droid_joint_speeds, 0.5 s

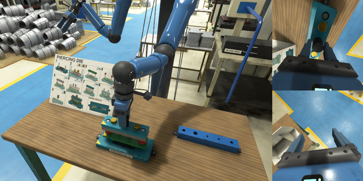R joints 59 9 132 32 -103 152, 403 -530 353, 70 -16 -69, -23 -97 0, 94. L joints 6 33 71 0 -104 -70, 620 273 168, 0 0 -100, 89 45 0, 42. Torso joints 832. Base. Camera 960 608 650, -63 -52 -57, -65 76 3

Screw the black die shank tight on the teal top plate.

[0.00, 0.00, 0.00, 0.00, 0.00, 0.00, 0.00, 0.01, 0.01, -0.01, 0.00, 0.01, 2.23, 0.55, 0.000, 0.000, 0.000, 0.000]
